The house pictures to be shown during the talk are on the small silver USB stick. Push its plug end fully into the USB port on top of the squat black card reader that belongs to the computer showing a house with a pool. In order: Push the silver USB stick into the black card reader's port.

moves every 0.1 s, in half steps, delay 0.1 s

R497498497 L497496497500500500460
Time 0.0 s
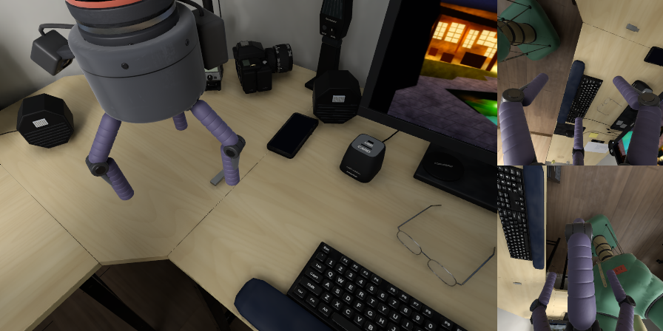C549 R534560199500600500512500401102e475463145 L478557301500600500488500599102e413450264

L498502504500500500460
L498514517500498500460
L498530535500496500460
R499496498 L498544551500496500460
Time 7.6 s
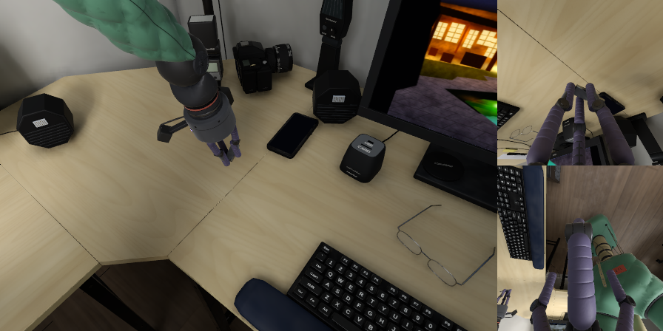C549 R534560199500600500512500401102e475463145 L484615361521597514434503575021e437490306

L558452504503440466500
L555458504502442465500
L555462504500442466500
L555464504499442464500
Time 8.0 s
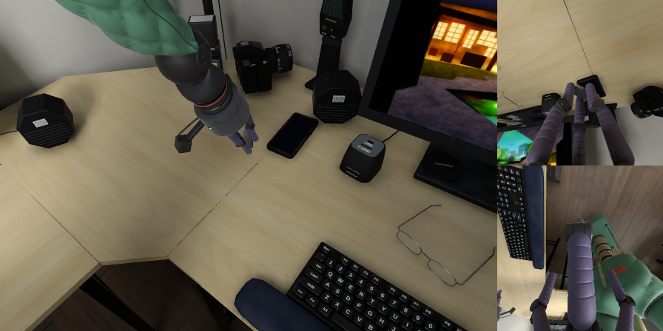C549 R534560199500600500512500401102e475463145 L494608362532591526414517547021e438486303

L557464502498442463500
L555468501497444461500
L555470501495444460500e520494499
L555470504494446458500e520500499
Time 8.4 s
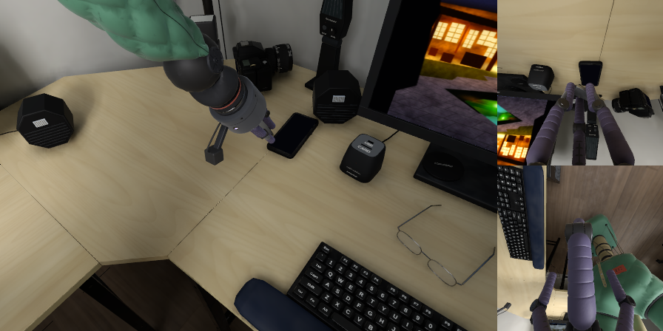C549 R534560199500600500512500401102e475463145 L504603363541583537409538515021e440484301

L557472502491448455500
L557474502491450455500
L555474501490452454500
L557476502487454453500
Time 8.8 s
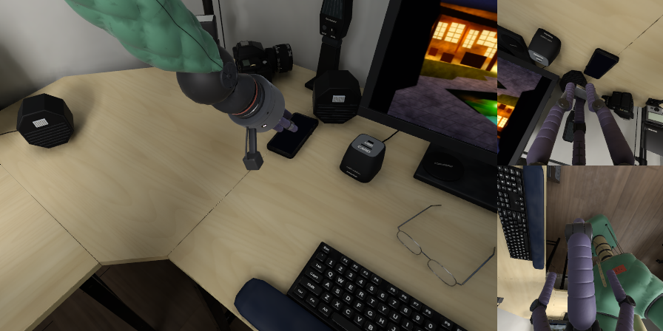C549 R534560199500600500512500401102e475463145 L514599364549574547421560486021e443485300

L557478502485454450500
L557478502485456447500
L557480502485458447500
L558480501485460447500
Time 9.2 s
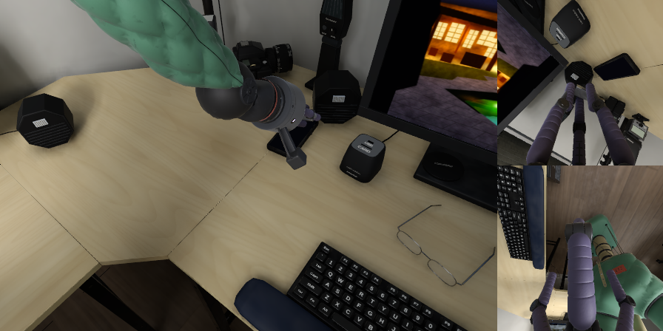C549 R534560199500600500512500401102e475463145 L524596365555563555450578462021e447488300

L561482501484462446500
L561484501482464444500
L562484503481466443500
L562486503483468442500
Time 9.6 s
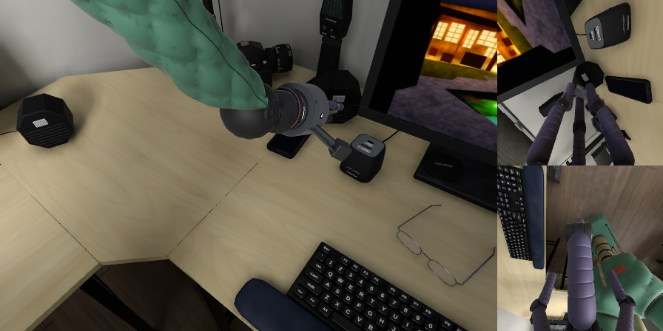C549 R534560199500600500512500401102e475463145 L535594366561550562486583447021e453493300

L567488502483472442500
L568492501483474442500
L567494502485478445500
L564498502486480449500
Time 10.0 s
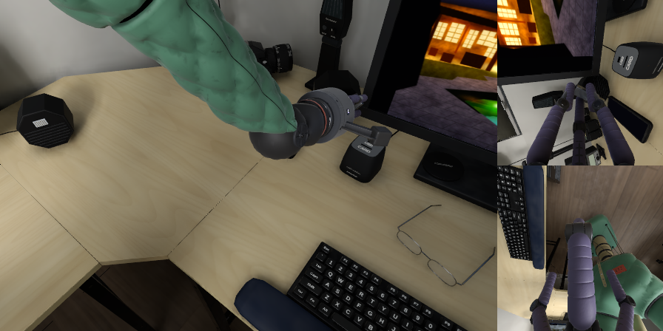C549 R534560199500600500512500401102e475463145 L547593367564535568524576439021e461501300

L558502501489484455500
L555508501491488461500
L548516499494492471500
L538524499497496481500
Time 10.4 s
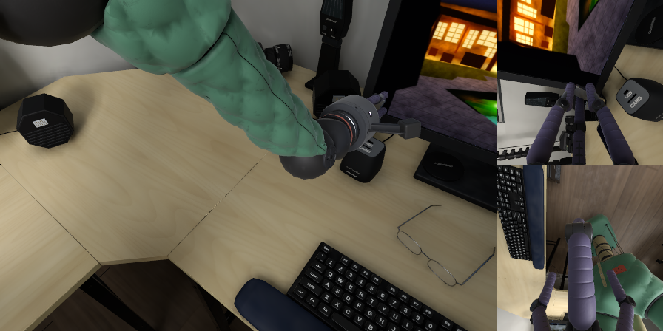C549 R534560199500600500512500401102e475463145 L557595368566523572546563438021e468512299

L526524500
L514520498
hold
L500502497
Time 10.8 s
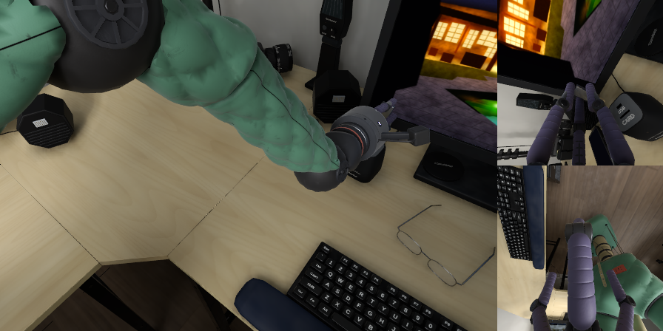C549 R534560199500600500512500401102e475463145 L560599368566521572549561438021e471518299

hold
hold
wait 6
L493508498
L489524499
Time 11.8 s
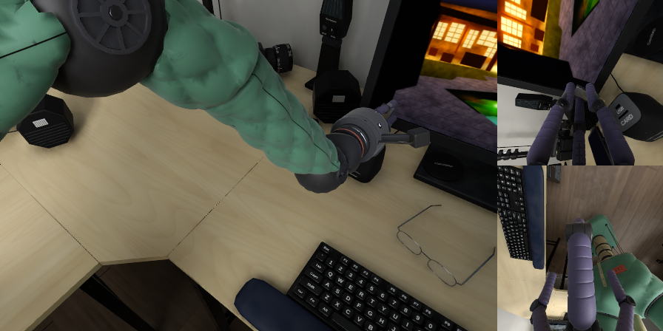C549 R534560199500600500512500401102e475463145 L560600368566521572548562438021e471518299

L489536499
L493536501
L497528500
L497522497
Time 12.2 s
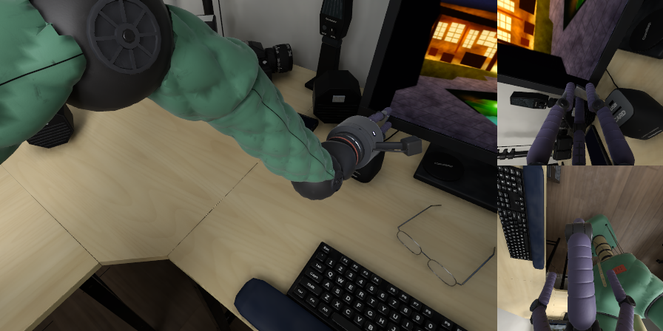C549 R534560199500600500512500401102e475463145 L559605368566521572548562438021e471522300

L497512497
L497508497
L499502498
L500500497
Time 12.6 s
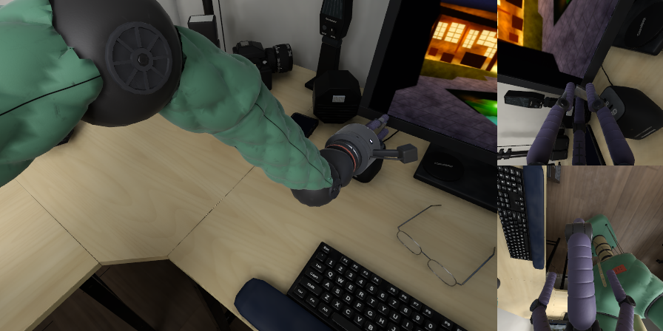C549 R534560199500600500512500401102e475463145 L559609368566521572548562438021e472526300

hold
L500498497
L500498497
L500500497502500499500
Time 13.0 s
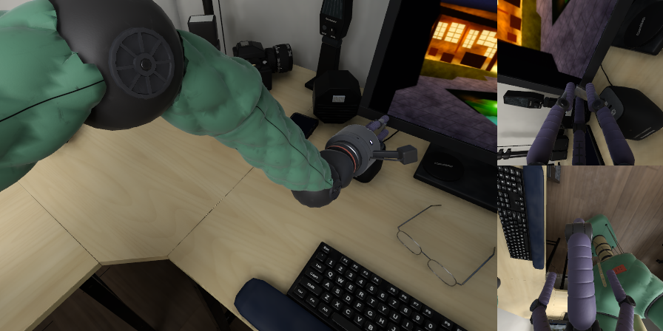C549 R534560199500600500512500401102e475463145 L559610368566521572549562438021e472526300

L495500497504500486500
L489500496508500475500
L483500496510500465500
L482500494512500464500
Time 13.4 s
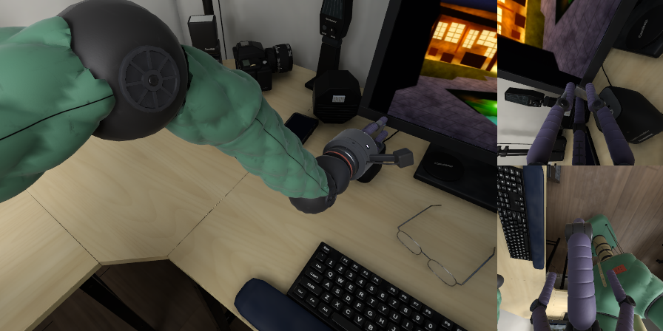C549 R534560199500600500512500401102e475463145 L558610368568511573555558440021e472531301

L485500494508500472500
hold
hold
hold
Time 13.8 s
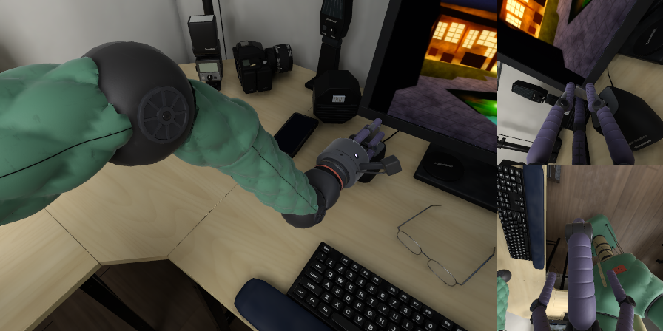C549 R534560199500600500512500401102e475463145 L557611367568500573562553442021e472537301

hold
L499498498
L499502498
L499506498
L497506497
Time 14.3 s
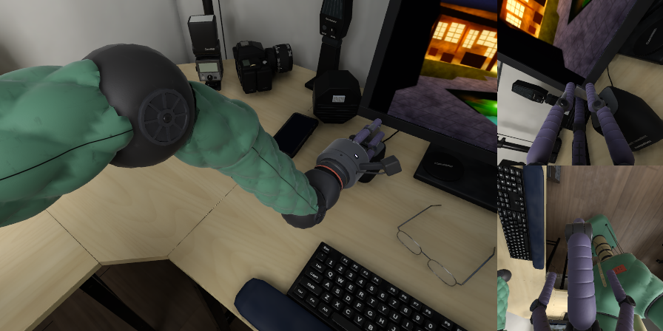C549 R534560199500600500512500401102e475463145 L557612367568500573562553442021e472538301

L497506497
L497502497
hold
hold
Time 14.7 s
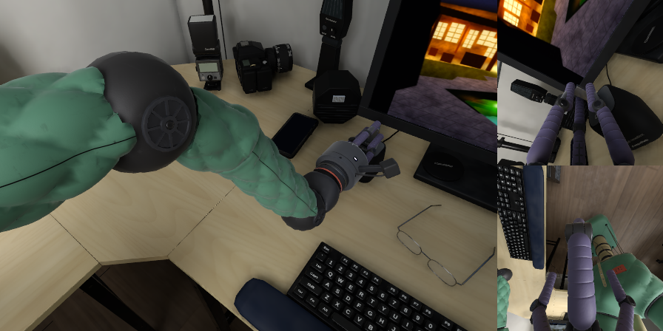C549 R534560199500600500512500401102e475463145 L557613367568500573562553442021e472539301

R499498498
hold
hold
L499500498500500500529
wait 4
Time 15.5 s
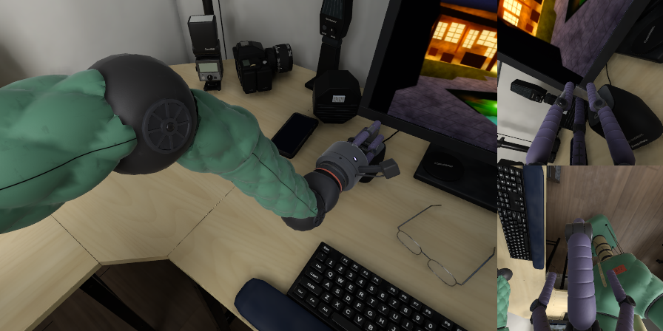C549 R534561199500600500512500401102e475463145 L557614367568500573562553442038e472540301

hold
hold
hold
hold
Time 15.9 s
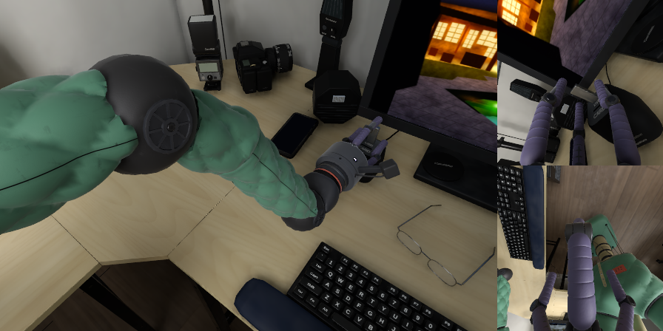C549 R534560199500600500512500401102e475463145 L557613367568500573562553442050e472540301

hold
L489488486
L477478475
L467456463
L462436461
L462416461
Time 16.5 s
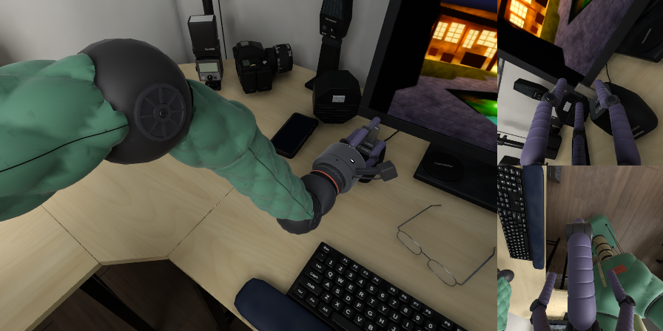C549 R534560199500600500512500401102e475463145 L553610363568500573562553442050e470532301

L465406464
L470406467
L474414472
L478428477
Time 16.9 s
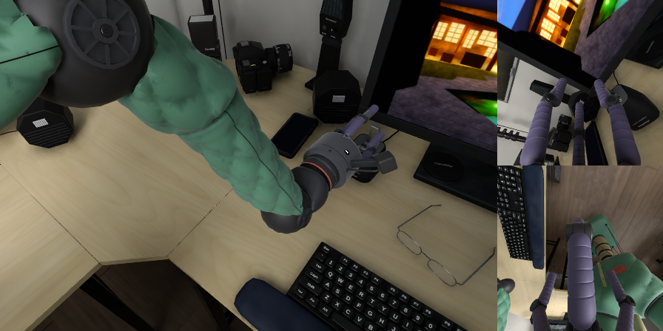C549 R534560199500600500512500401102e475463145 L548595357568500573562553442050e466515300

L482442481
L487456487
L491470492
L495482494
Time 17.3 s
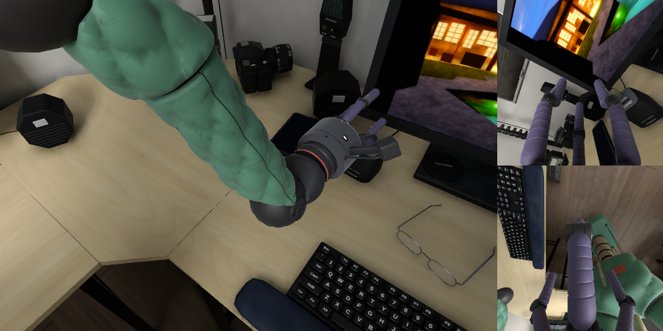C549 R534560199500600500512500401102e475463145 L545586355568500573562553442050e464508298

L496490495
hold
hold
hold
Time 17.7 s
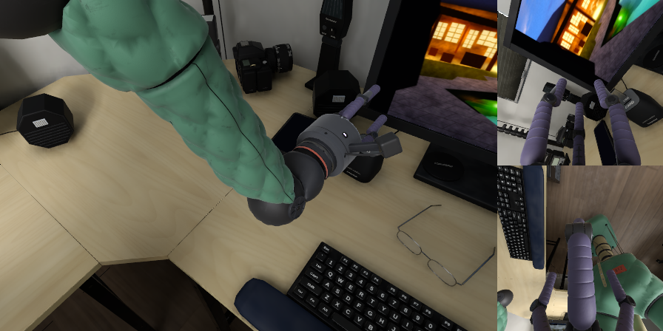C549 R534560199500600500512500401102e475463145 L545585354568500573562553442050e464507298

hold
hold
hold
hold
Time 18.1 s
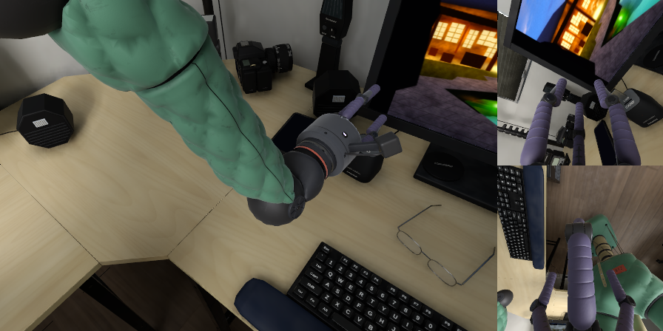C549 R534560199500600500512500401102e475463145 L545585354568500573562553442050e464507298

hold
hold
hold
hold
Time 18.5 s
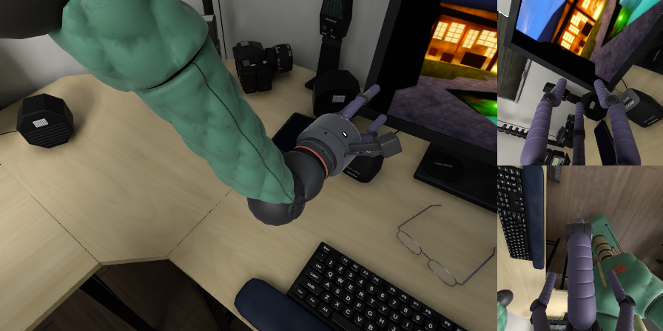C549 R534560199500600500512500401102e475463145 L545585354568500573562553442050e464507298

done
